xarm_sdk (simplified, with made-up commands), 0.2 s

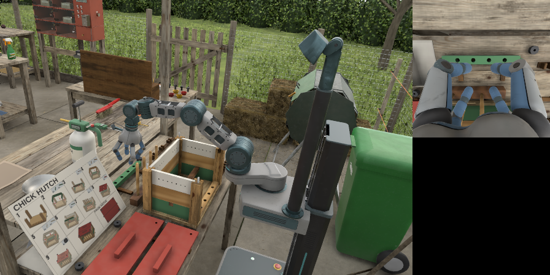R 745 113 148, 12 0 -99, -70 -71 -8, 62, tips 0 -41 157, 40 0 157, 0 40 157, -41 0 157. Base. Camera 4 1245 950, 26 -85 -45, -94 -33 8
arm.set_servo_cartesian([745.4, 112.6, 147.5, -175.1, -5.1, -45.3])
arm.set_gripper_position(327)
arm.move_thumb(0.0, -40.6, 157.3)
arm.move_index(40.4, 0.0, 157.2)
arm.move_middle(0.0, 40.2, 157.4)
arm.move_ring(-40.8, 0.0, 157.3)
base.move(0.0, 0.0, 0.0)

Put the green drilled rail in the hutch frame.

arm.set_servo_cartesian([759.5, 112.6, 104.4, -175.0, -5.1, -45.3])
arm.set_gripper_position(329)
arm.move_index(40.5, 0.0, 157.0)
arm.move_middle(0.0, 40.0, 157.2)
arm.move_ring(-40.9, 0.0, 157.2)
base.move(0.1, 0.0, 0.0)
